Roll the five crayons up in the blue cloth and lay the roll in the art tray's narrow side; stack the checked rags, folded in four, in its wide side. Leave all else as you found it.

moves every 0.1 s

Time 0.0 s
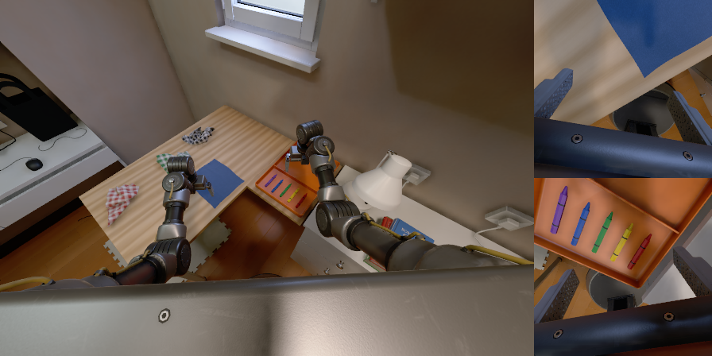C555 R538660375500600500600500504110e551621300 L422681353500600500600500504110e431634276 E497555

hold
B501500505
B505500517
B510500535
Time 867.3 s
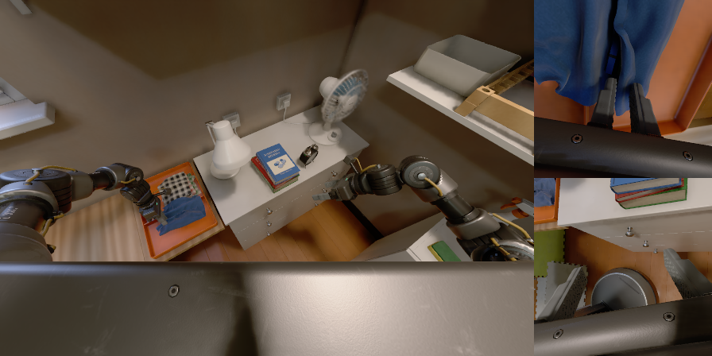C558 R551649331440576524566530569090e632607270 L382702318515595473542469415017e372588297 E500558

L500494500
L499487501501500501504
L499481503502500501500
L498477505503500501503
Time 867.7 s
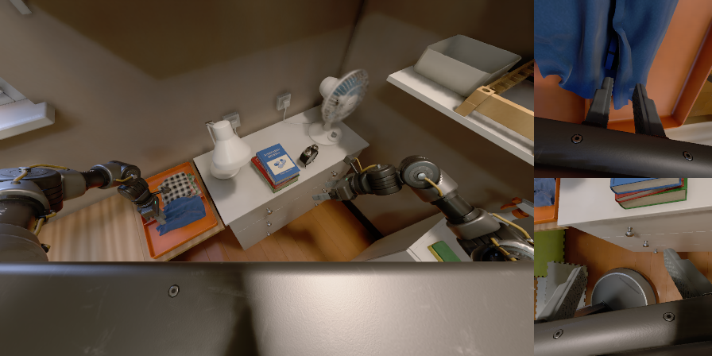C558 R551649331440576523566530569090e632607270 L382697319514596474542471414024e369584296 E500558

L499477511503500501500
L500479519503499502503
L501483527503499502500
L502487531503499502500
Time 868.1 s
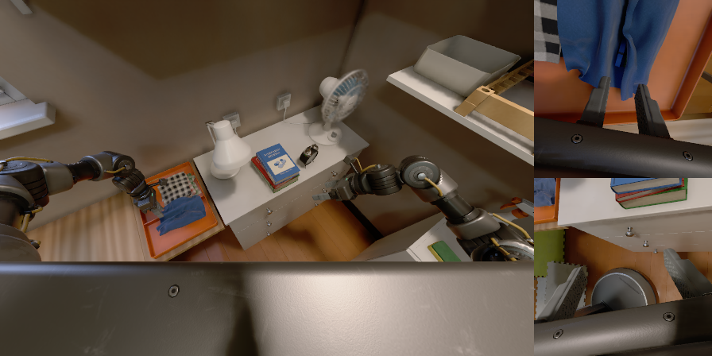C558 R551649331440576524566530569090e633607270 L382689326512597479544476413030e367579297 E500558

L502491532502499502500
L502495531501499501500
L501497527501499501500
L501498520501499501503
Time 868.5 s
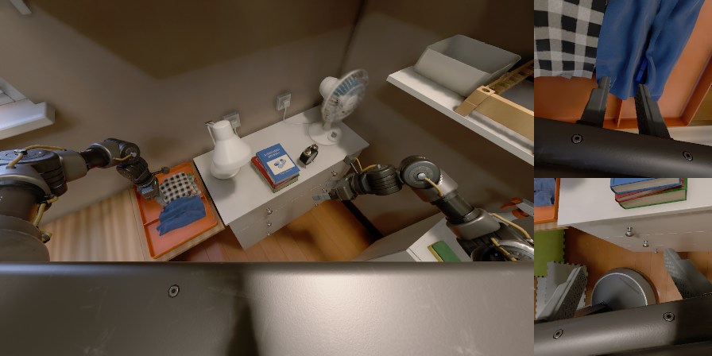C558 R551649331440576524566530569090e632607270 L383686338510598481545478413030e374579304 E500558

L501499511
hold
hold
hold
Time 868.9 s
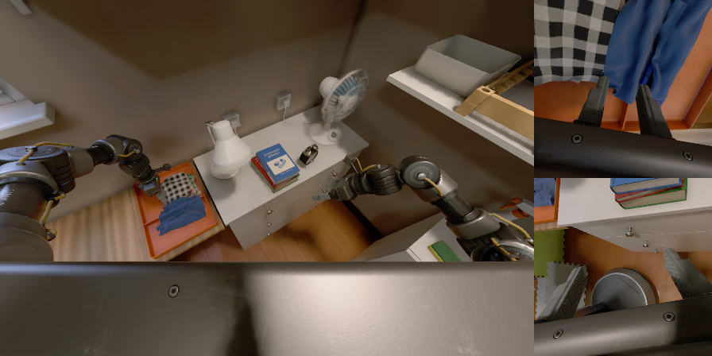C558 R551649331440576524566530569090e632607270 L383686341510598482546479414033e376579306 E500558

hold
hold
L498501499500495500500
L495502498499491500500
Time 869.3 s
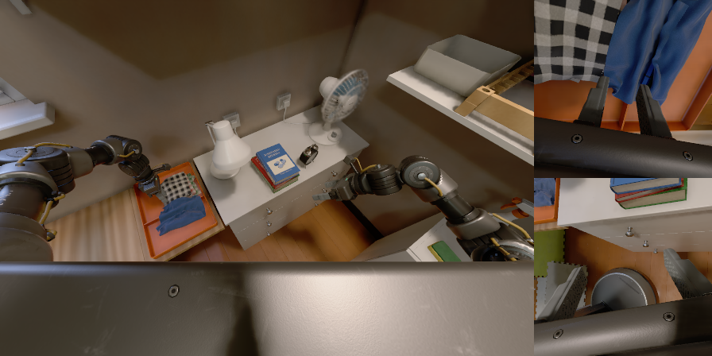C558 R551649331440576523566530569090e632607270 L383686341510598482548479415033e375579306 E500558

L490503497499487499500
L487503496499485499500
L485504495499483499500
L485505495499483499500
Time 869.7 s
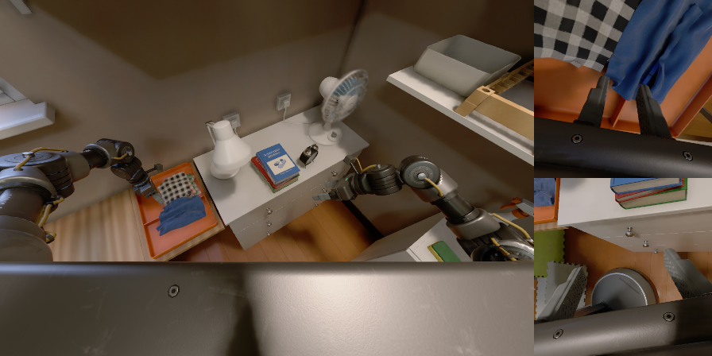C558 R551649331440576524566530569090e633607270 L377688339516597483566477429033e374581304 E500558

L486506495499483499500
L487506496499483499500
L490508496499482498500
L492509497499482498500
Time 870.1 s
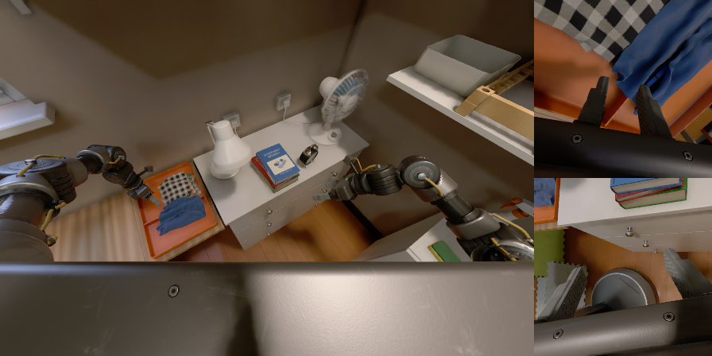C558 R551649331440576524566530569090e632607270 L373690338521597486579475445033e374585301 E500558

L493510497499482497500
L494511497499483497500e507512500
L495510498498484497500e509509501
L497507500499487498500e507508502
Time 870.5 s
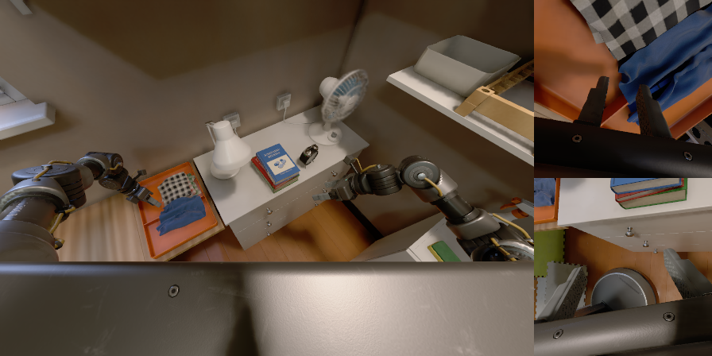C558 R551649331440576524566530569090e633607270 L370695337528595490590470468033e377589301 E500558

L499503500499492499500
hold
hold
L502505499501500500497
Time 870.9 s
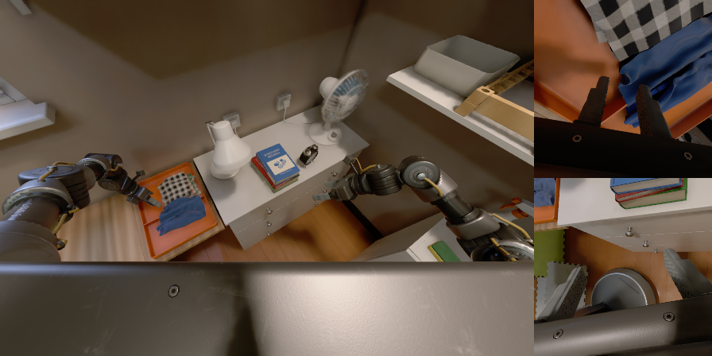C558 R551649331440576524566530569090e632607270 L370696337529595491591469473033e378591301 E500558

L504511499501500500496
L506515498
L507516498
L506514498
